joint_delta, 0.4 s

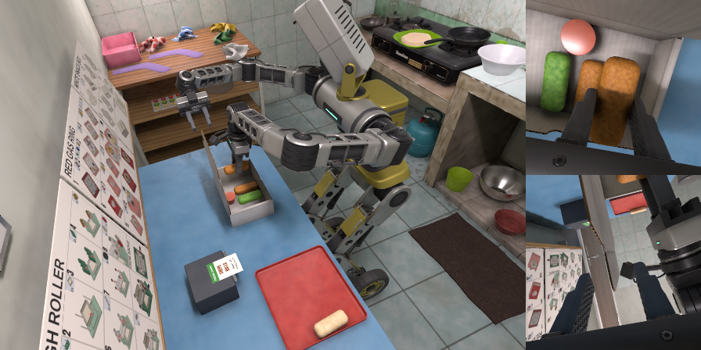R joints 91 51 -77 74 151 -74 111, 520 -153 238, 0 94 -35, -100 0 0, 43. L joints 107 4 -98 85 -82 83 -100, 446 -55 101, 18 0 -98, -1 -100 0, 34. Torso joints 309. Base. Camera 598 783 832, -20 -70 -68, -93 35 -9

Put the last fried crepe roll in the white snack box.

L443476459494447447524498 B500500500
